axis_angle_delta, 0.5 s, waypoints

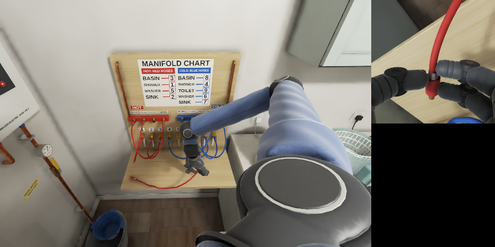R 493 -607 126, 1 -28 -96, 99 11 -2, 9, tips 0 -17 159, 15 12 160, -15 16 161. Base. Head -48 37. Camera 113 -76 977, 53 -59 -60, -74 -67 0

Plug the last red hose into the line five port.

position: 5.6 4.3 6.8; rotation: -0.01 0.11 0.99 29.7; gripper: 0.0; thumb: 0.0 1.4 -0.8; index: 0.0 -1.0 -0.5; middle: 0.0 -1.3 -0.7
base: 0.0 0.0 0.0
